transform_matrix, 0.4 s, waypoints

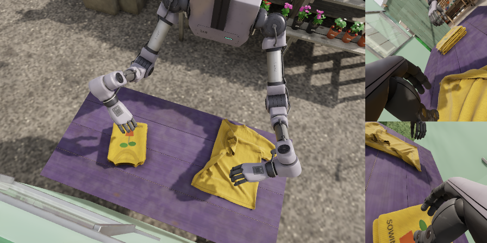R 577 -255 159, 3 6 -100, 50 86 7, 36, tips 15 21 124, 23 73 125, 5 72 125, -13 73 122, -34 74 110. L 635 284 119, 28 -32 -90, -26 88 -39, 38, tips 15 -20 125, 23 -73 125, 5 -73 125, -13 -73 122, -34 -74 109. Base. Camera 908 110 1138, -39 -13 -91, -33 94 1
right matrix: -0.865 0.501 0.025 0.577 0.502 0.863 0.062 -0.255 0.009 0.066 -0.998 0.159; gripper: 0.036; thumb: 0.015 0.021 0.124; index: 0.023 0.073 0.125; middle: 0.005 0.072 0.125; ring: -0.013 0.073 0.122; little: -0.034 0.074 0.110
left matrix: -0.924 -0.261 0.279 0.635 -0.346 0.882 -0.321 0.284 -0.162 -0.393 -0.905 0.119; gripper: 0.038; thumb: 0.015 -0.020 0.125; index: 0.023 -0.073 0.125; middle: 0.005 -0.073 0.125; ring: -0.013 -0.073 0.122; little: -0.034 -0.074 0.109
base: 0.000 0.000 0.000

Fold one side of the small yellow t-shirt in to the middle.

right matrix: -0.865 0.501 0.025 0.577 0.502 0.863 0.061 -0.256 0.009 0.066 -0.998 0.159; index: 0.022 0.073 0.125
left matrix: -0.919 -0.317 0.235 0.678 -0.345 0.934 -0.088 0.132 -0.192 -0.162 -0.968 0.082; gripper: 0.047; thumb: 0.015 -0.016 0.125; index: 0.023 -0.077 0.125; middle: 0.005 -0.078 0.125; ring: -0.013 -0.078 0.122; little: -0.035 -0.079 0.109
